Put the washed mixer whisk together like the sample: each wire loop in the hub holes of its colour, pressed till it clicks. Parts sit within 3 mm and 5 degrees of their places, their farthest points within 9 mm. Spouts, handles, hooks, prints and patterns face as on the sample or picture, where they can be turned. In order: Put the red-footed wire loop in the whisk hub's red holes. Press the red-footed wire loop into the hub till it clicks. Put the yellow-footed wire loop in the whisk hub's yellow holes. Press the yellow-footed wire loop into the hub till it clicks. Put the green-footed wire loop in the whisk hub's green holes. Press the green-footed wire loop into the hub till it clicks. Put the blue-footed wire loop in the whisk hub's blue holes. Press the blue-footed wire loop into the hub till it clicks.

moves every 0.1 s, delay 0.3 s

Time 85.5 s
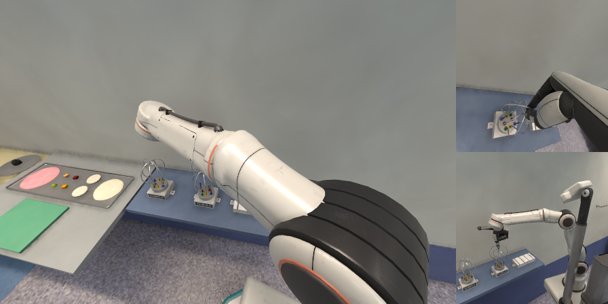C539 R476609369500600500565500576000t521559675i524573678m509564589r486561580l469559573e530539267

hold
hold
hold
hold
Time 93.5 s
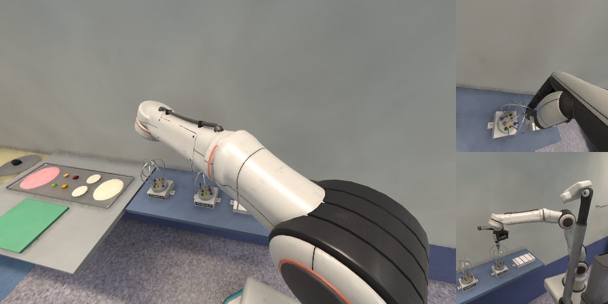C539 R476609369500600500565500576000t521559675i524573678m509564589r486561580l469559573e530539267

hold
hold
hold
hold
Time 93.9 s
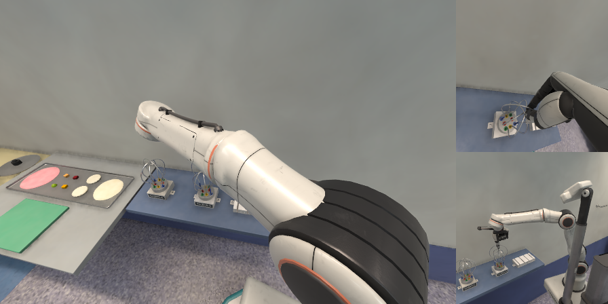C539 R476609369500600500565500576000t521559675i524573678m509564589r486561580l469559573e530539267

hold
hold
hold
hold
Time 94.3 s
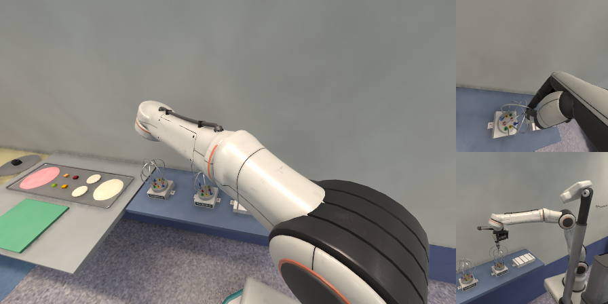C539 R476609369500600500565500576000t521559675i524573678m509564589r486561580l469559573e530539267

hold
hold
R501500500
R501501500
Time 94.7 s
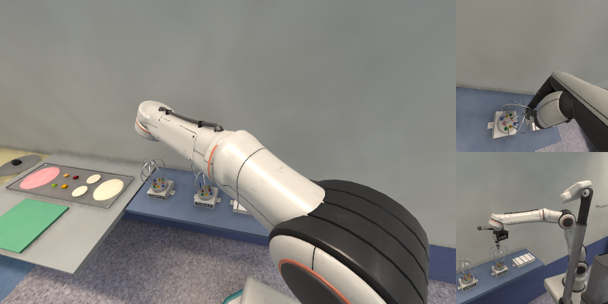C539 R476609369500600500565500576000t521559675i524573678m509564589r486561580l469559573e530539267

R502502500
R502502500
R501502500
R501502499
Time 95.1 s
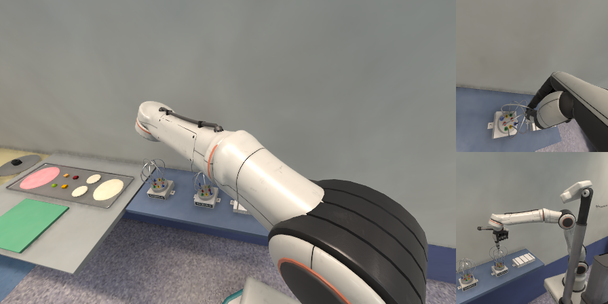C539 R476610369500600499565500576000t521559675i524573678m509564589r486561580l469559573e530539267

R501502499
R501502499501500500500
R501502499
R501503499
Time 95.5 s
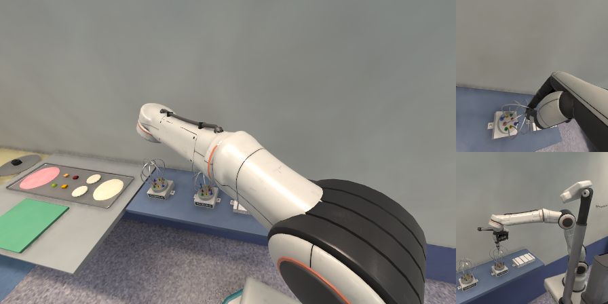C539 R476611369500600499565500576000t521559675i524573678m509564589r486561580l469559573e530539267

hold
R500503500
hold
hold
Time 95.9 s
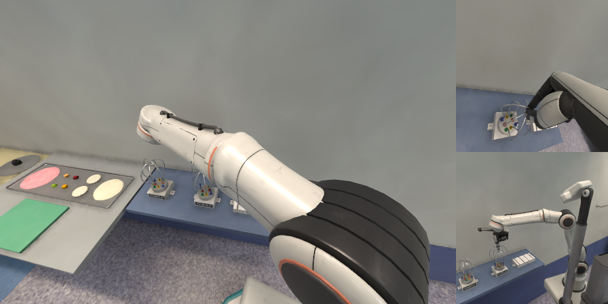C539 R476612370500600501565499576000t521558675i524572678m509564589r486561580l469559573e530539267

hold
hold
hold
R500502499
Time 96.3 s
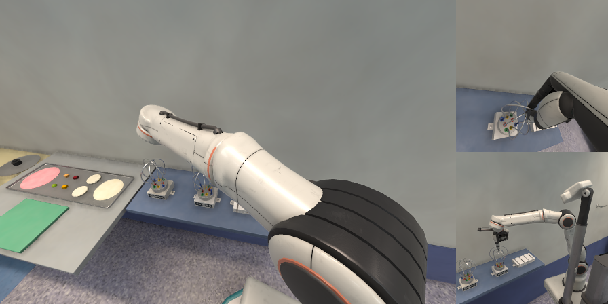C539 R476612370500600501565499576000t521558675i524572678m509564589r486561580l469559573e530539267

R500500499
R501498499
R501496499
R502493500t501505499i501493498
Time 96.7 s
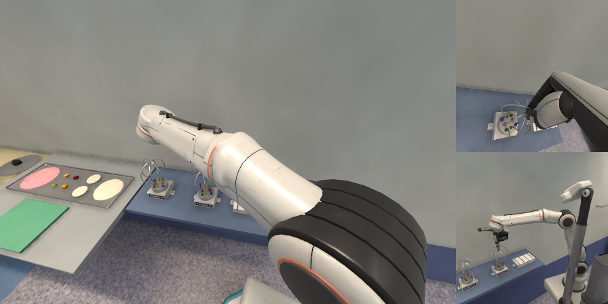C539 R476611370500600501565499576000t521558675i524573678m509564589r486561580l469559573e530539267

R502493500
R501495499t501506498i501492497
R501496499t501507498
Rt501508498i501491497
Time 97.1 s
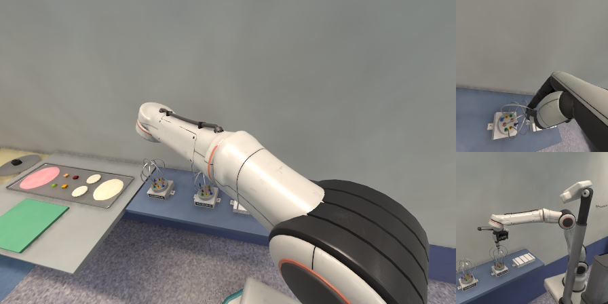C539 R476609370500600500565500576000t521558676i524573678m509564589r486561580l469559573e531539267

hold
hold
Rt502508498i502490497
hold
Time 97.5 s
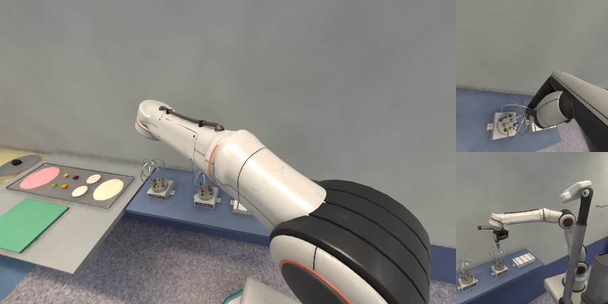C539 R476609370500600500565500576000t521558676i524573678m509564589r486561580l469559573e531539267

Rt502509497i502489496
Rt501510497
hold
hold
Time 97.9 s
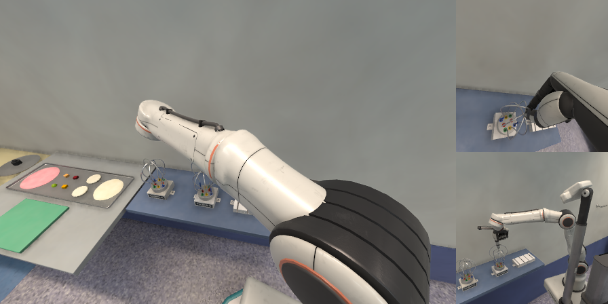C539 R476609370500600500565500576000t521558676i524572678m509564589r486561580l469559573e531539267

hold
hold
hold
R501500499500501500500
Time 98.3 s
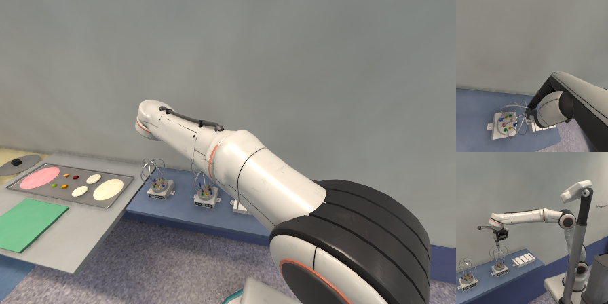C539 R476609370500600500565500576000t521558676i524573678m509564589r486561580l469559573e531539267

R501501498
R500502498500501500500
R501502499500502500500
R501503499
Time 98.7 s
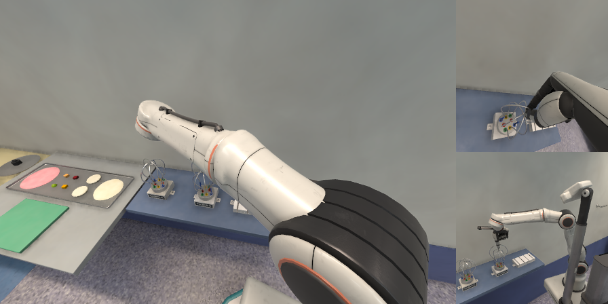C539 R476609369500600500566500575000t521558676i524573678m509564589r486561580l469559573e530539267

R501503499500501500500
R501503499500501500500
R501503499
R501502499
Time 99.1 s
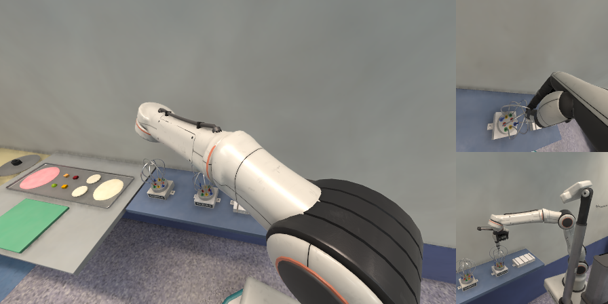C539 R476611369500600500568500574000t521558676i524573678m509564589r486561580l469559573e530539267

R501502499
hold
hold
R500502500
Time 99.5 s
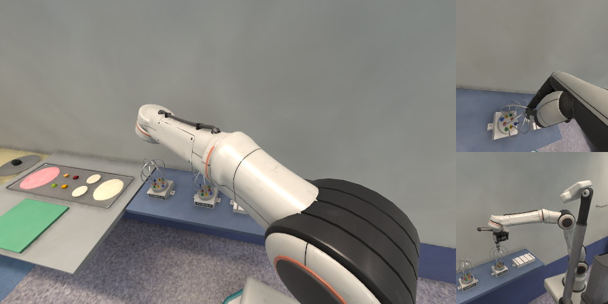C539 R476611369500600500568500573000t521558676i524572678m509564589r486561580l469559573e530539267

hold
hold
hold
hold
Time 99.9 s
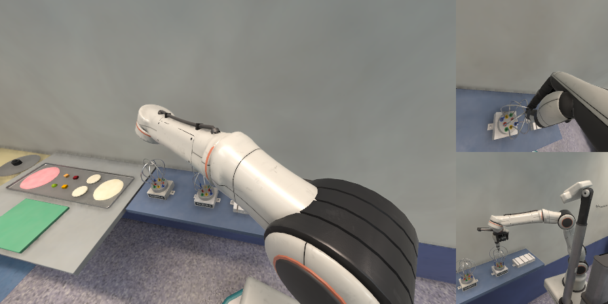C539 R476611369500600500568500573000t521558676i524572678m509564589r486561580l469559573e529539268

R501500498
R502499497t501507498i501494498m500499504r500499502l501499502
R502499497t501502499i500499499m500499508r500499505l500499504
Rt500496500i499504500m500499508r500498504l500498504
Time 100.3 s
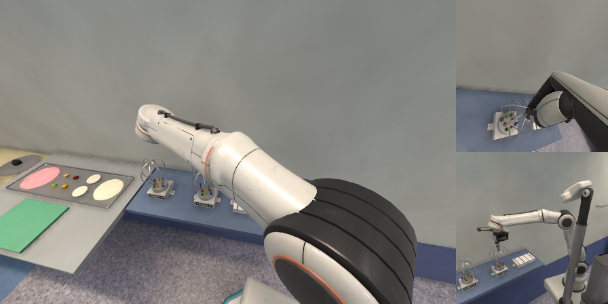C539 R476611369500600500568500573000t521558676i524573678m509564589r486561580l469559573e529539268

R501499499t501493500i499508500m499500509r500498509l501498508
Rt501495500m500500503
Ri499506500m500500503r500499506l500500504
Rm500500503r500500503l500500503
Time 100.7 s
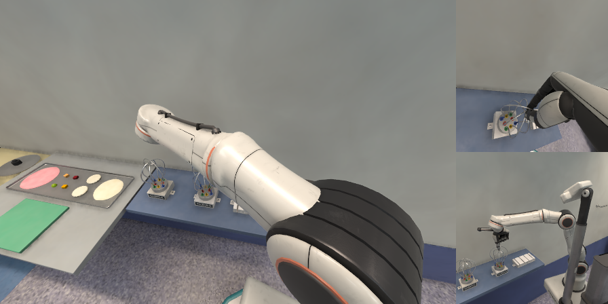C539 R476611369500600500568500573000t521554676i523576678m509563599r486558586l469556578e530539267

Ri500501500r500500503
Rm500500502r500500502
Ri500499500m500499502
Ri500499500
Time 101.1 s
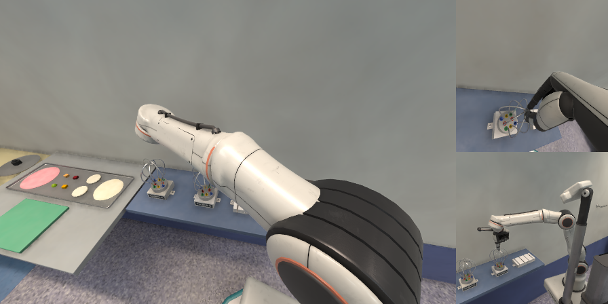C539 R476611369500600500568500573000t522552676i523582678m509563603r486558593l469556584e530539267

R501498500
R500498500
R499497500
R499497501
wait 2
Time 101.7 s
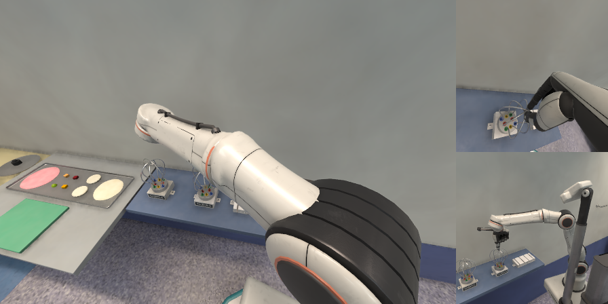C539 R476611369500600500568500573000t522552676i523581678m509562605r486557594l469556584e530539267

R501499499
hold
R501498499500499500500t500501500i500498500
R501495500500492500500t500503500i501496500
R501492500500484500500i501496500
R501493500500472501500t499503500i500495500
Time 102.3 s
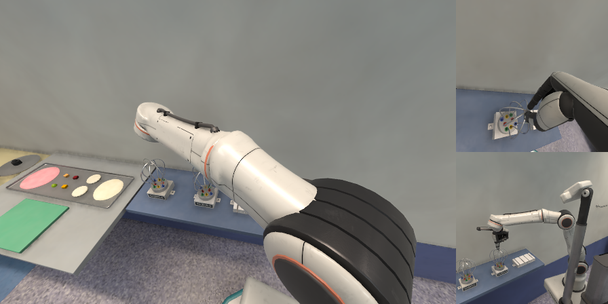C539 R476610369500600500568500573000t522552676i523581678m509562605r486557594l469556584e529539268

R501497499500462501500t500503500i500496500
R501499498500458501500t500503500
R501499498500458501500t500503500i500498500
R501499499500463502500t500503499i501495499
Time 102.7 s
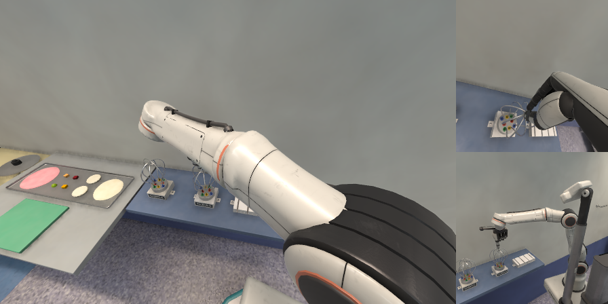C539 R476608370501600499541500591000t521556676i523576678m509562605r486557594l469556584e538536260

R501499499500469502500t501514495i503483494m500500497r500500497l501500498
R501499499500471502500t502519493i504479492m500499495r500500496l501501496
R501499500500473502500t501511497i502488496r500500496l502501496
R502498500501474502500t500503499i500497499m500500495r500500496l501501496
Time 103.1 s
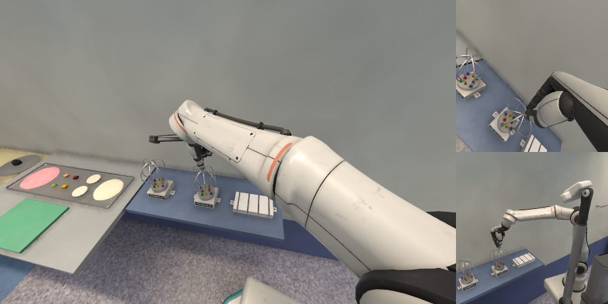C539 R475608369501600499483501598000t521557676i523574679m509562605r486557594l469556584e546534254

R502499500500474502500t500502499i500497499m500500495r500500496l500501497
R501500499500476501500i500497499m500500496r500500496l500500497
R501501500500480501500m500501497r499501497l500500498
R501503499499487502500t500503499m500501499l500500499
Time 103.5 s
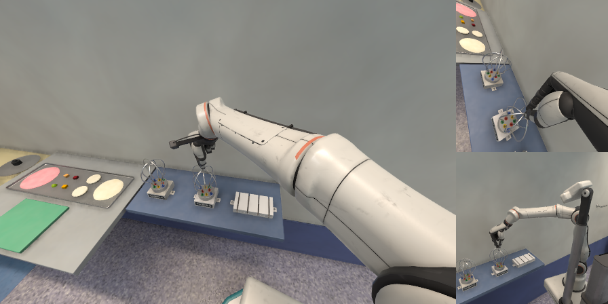C539 R476608369501600500444501583000t521557676i524574679m509562598r486557588l470557579e547534255

R501505499i501497499m500501500r499501500
R501507499i501498499m500500501l501500501
R501509498m500500501r500501501
R501511498t500503499m500500501
